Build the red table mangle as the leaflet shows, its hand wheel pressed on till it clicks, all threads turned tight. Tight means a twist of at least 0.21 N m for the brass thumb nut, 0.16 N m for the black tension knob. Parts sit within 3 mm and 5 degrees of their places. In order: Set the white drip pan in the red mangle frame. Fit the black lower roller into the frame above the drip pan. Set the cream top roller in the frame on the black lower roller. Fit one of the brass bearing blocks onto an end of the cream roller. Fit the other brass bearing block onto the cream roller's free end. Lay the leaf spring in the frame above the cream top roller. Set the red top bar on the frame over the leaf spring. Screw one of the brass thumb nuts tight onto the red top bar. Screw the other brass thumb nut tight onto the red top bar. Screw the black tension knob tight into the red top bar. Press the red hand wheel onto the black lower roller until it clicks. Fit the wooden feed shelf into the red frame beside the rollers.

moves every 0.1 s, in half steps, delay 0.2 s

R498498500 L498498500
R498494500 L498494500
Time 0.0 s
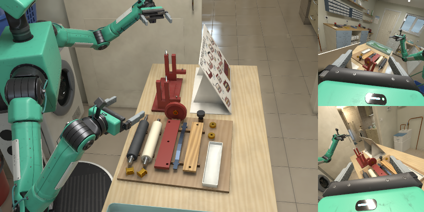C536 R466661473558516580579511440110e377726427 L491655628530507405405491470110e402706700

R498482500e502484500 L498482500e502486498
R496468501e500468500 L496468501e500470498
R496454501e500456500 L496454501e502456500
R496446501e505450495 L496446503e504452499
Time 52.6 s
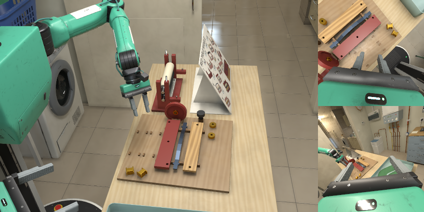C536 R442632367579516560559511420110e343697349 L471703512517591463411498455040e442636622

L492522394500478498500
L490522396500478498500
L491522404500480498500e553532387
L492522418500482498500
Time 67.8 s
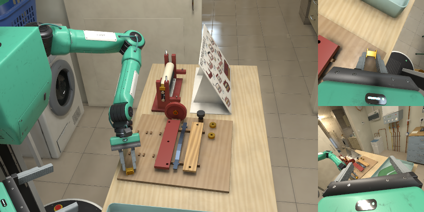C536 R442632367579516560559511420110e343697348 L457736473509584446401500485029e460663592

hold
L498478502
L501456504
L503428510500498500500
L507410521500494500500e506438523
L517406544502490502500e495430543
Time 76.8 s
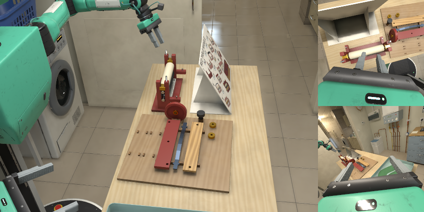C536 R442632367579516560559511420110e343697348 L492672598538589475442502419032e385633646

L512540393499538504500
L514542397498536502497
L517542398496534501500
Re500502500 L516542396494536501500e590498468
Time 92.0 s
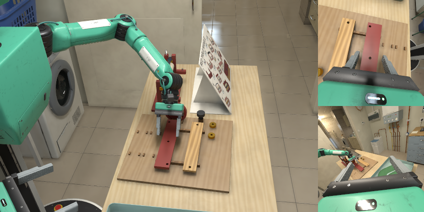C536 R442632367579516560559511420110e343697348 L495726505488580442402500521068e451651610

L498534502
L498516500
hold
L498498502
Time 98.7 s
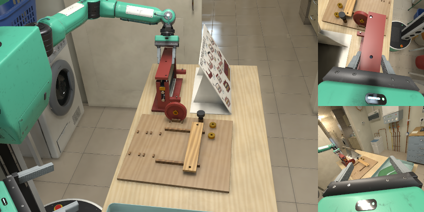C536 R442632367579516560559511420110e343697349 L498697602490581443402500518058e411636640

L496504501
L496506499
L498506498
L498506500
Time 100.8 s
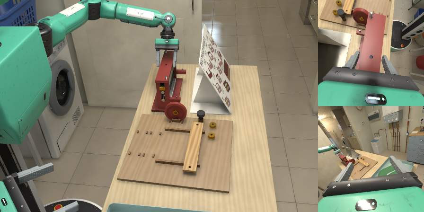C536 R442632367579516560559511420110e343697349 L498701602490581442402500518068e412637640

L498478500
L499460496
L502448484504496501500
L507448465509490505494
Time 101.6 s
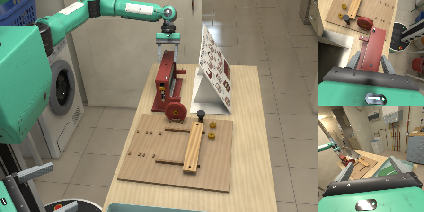C536 R442632367579516560559511420110e343697349 L500690592491585448400495508057e413634640

L524486395524468512500
L526486395524466510496
L529490396524466509500e580486451
L533498396523466507495e582484441
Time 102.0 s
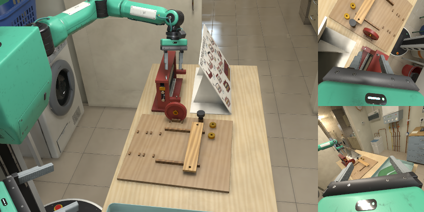C536 R442632367579516560559511420110e344697348 L506688570493592462402486483048e424633634

L537508399523466505500e588484430
L542520405521468503497
L547528410518470501500
L552540415518472501500
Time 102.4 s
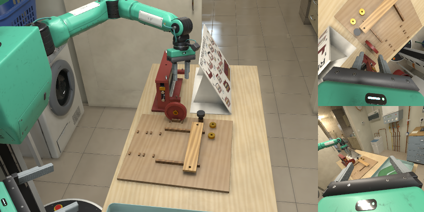C536 R442632367579516560559511420110e343697349 L513688549496597477410486458040e441630623

L553552425516476500500
L556560431514478500500
L557566437512480498500
L557568439512480498500
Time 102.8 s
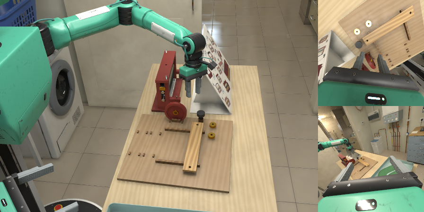C536 R442632367579516560559511420110e343697348 L525698532498599489420491440040e458631605

L553566447510482498500
L546560455510486497500
L532550469508490497500
L518544483504494497500
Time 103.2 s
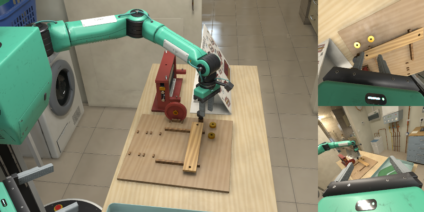C536 R442632367579516560559511420110e343697349 L537712519499600497430497429040e469637585

L510534497
L502526500
L500518502
L498514500
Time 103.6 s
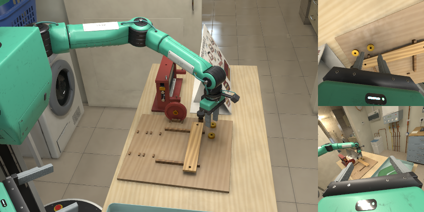C536 R442632367579516560559511420110e343697349 L541721515500600499432499426040e472642575

L498510500
L498506502
hold
hold
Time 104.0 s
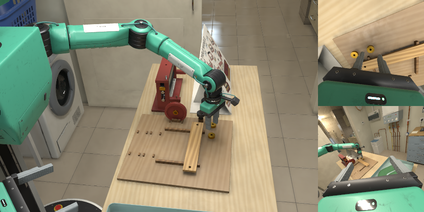C536 R442632367579516560559511420110e343697349 L541724514500600499432499426040e472644574

L498498502
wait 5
L499498504
hold
hold
hold
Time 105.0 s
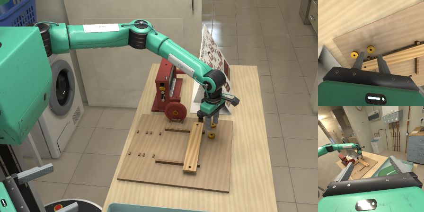C536 R442632367579516560559511420110e343697349 L541724515500600499432499426040e472644574

L498516502
L496536503
L496554501
L498560500500498498500e499528480
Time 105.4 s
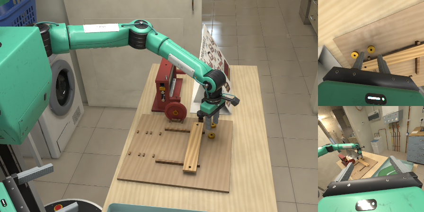C536 R442632367579516560559511420110e343697349 L541725515500600499432499426040e472645573

L498552502
L498534502500500498500
L498516502
hold
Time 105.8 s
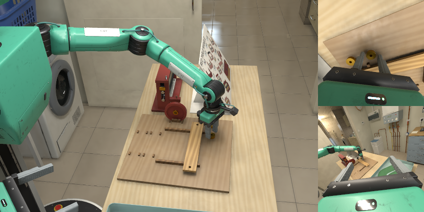C536 R442632367579516560559511420110e343697349 L541737515500600499433500426040e472650570

L498498502
L496498503500500500478
hold
L498498502
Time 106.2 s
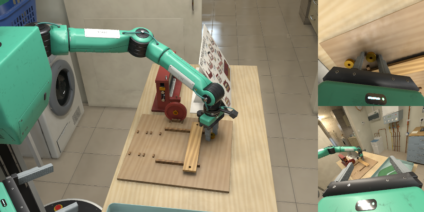C536 R442632367579516560559511420110e343697349 L541739515501600499433500426040e471651570

hold
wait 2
L498480502
L496460503500498500500
L495432507500492500500
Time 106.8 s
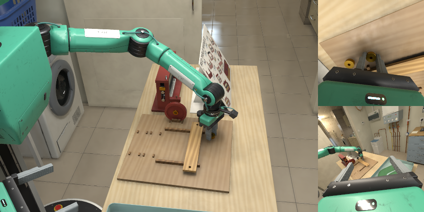C536 R442632367579516560559511420110e343697349 L541739515501600499433500426029e471651570

L486414514500482500500
L477406532498464500500
L463412546498444500500
L451422560498426502500
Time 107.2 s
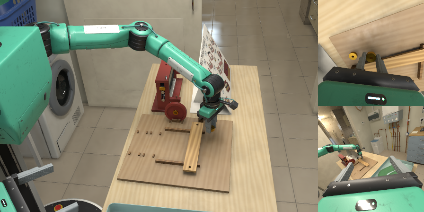C536 R442632367579516560559511420110e343697349 L540727516501600500437500422029e471644575

L444432569500414502500
L441440574500408502500e460460583
L439442576500406502500e454464580
L439444576498406502500e447466579
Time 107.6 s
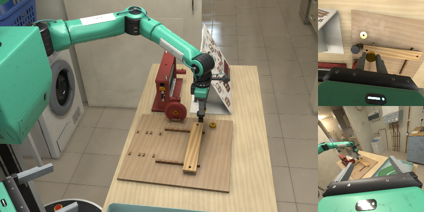C536 R442632367579516560559511420110e343697349 L531710527501600499482500402029e465635592

L439444574498406502500e443472576
L439444574500404502500
L439442574500404502500
L439442574500406502500
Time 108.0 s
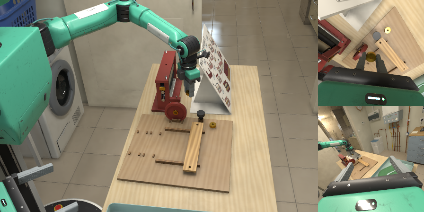C536 R442632367579516560559511420110e344698348 L518699543501600499547499412029e454627610

L439446574500406502500
L446450567500414502500
L452460558500428502500e446490541
L462478544500444502500
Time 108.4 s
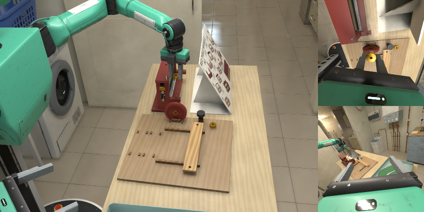C536 R442632367579516560559511420110e344698348 L504686560501600500595499469029e436624627

L473494533500458502500
L483510521500474500500
L491514509500488500500
L495516505500494500500
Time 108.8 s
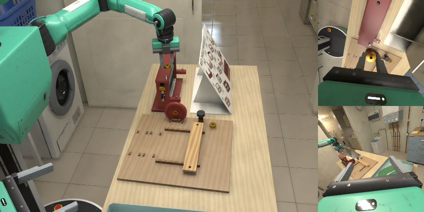C536 R442632367579516560559511420110e343697349 L498682568500600500600500504029e429624631

L496512503
L496508501
L498504500
L498502500
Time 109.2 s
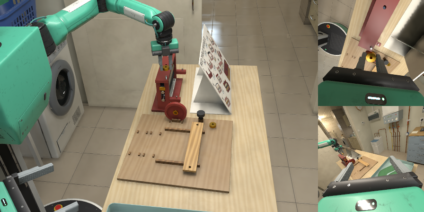C536 R442632367579516560559511420110e344697348 L497685569500600500599500511029e428625632

hold
hold
hold
L498500502
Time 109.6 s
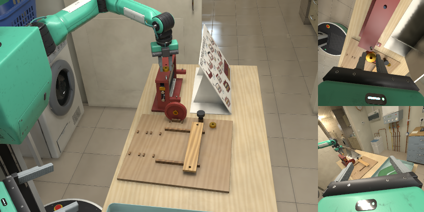C536 R442632367579516560559511420110e344697349 L497686569500600500599500510029e428625632

L498504502
L497508505
L497508505
L497508505
L497508505
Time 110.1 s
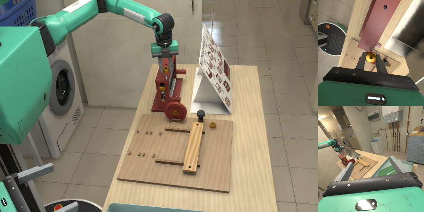C536 R442632367579516560559511420110e344697349 L497688570500600500599500510029e427626632

L497510505
L497510505
L499510504
L498508502
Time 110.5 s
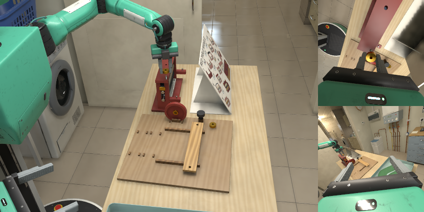C536 R442632367579516560559511420110e344697349 L497690571500600500599500510029e427626633

L498508500
L498508500
L498510500
L498510500
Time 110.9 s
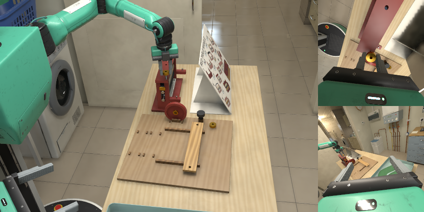C536 R442632367579516560559511420110e344697349 L497692571500600500599500510029e427627633

L496508501
L496508501
L498508500
L498508500
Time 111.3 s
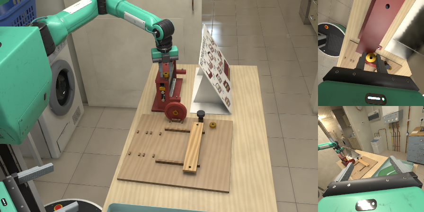C536 R442632367579516560559511420110e344697349 L497695571500600500599500510029e427628633

L498508500
hold
hold
L496502501500516500500
